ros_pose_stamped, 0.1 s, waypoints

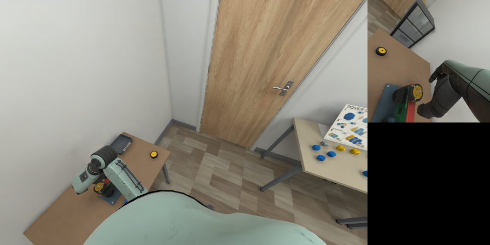R 466 288 197, 32 10 -94, -22 97 3, 48, tips 19 10 149, 19 102 150, 8 53 90, -13 48 80. Base. Head -26 48. Camera 102 -34 863, 61 -29 -74, -43 -90 0
pose: {position: {x: 0.4665, y: 0.2878, z: 0.1967}, orientation: {x: -0.107, y: 0.980, z: 0.032, w: 0.166}}
gripper: {position: 0.0480}
thumb: {thumb_x: 0.0195, thumb_y: 0.0101, thumb_z: 0.1486}
index: {index_x: 0.0194, index_y: 0.1017, index_z: 0.1500}
middle: {middle_x: 0.0079, middle_y: 0.0526, middle_z: 0.0897}
ring: {ring_x: -0.0135, ring_y: 0.0484, ring_z: 0.0799}
base: {forward: 0.0000, left: 0.0000, turn_left: 0.000}
head: {pan: -0.447, tilt: 0.832}

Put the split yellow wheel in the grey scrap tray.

pose: {position: {x: 0.4631, y: 0.2910, z: 0.1971}, orientation: {x: -0.112, y: 0.979, z: 0.032, w: 0.166}}
gripper: {position: 0.0484}
thumb: {thumb_x: 0.0194, thumb_y: 0.0094, thumb_z: 0.1488}
index: {index_x: 0.0192, index_y: 0.1027, index_z: 0.1500}
middle: {middle_x: 0.0077, middle_y: 0.0526, middle_z: 0.0903}
ring: {ring_x: -0.0135, ring_y: 0.0484, ring_z: 0.0802}
base: {forward: 0.0009, left: 0.0000, turn_left: -0.004}
